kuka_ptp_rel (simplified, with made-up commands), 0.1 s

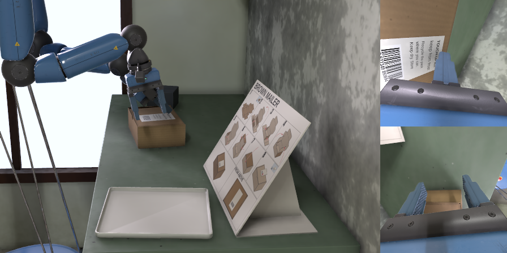R joints -1 -7 118 0 -99 -89, 428 -209 156, 21 0 -98, -98 0 -21, 70. L joints -36 1 89 -31 -55 -43, 527 4 102, 71 1 -71, 71 0 71, 0. Torso joints 777. Base. Camera 160 -1714 593, 24 92 -30, 97 -25 2

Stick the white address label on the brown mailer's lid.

L: PTP_REL {A1 0.00, A2 0.21, A3 -1.13, A4 -0.36, A5 0.78, A6 0.60}
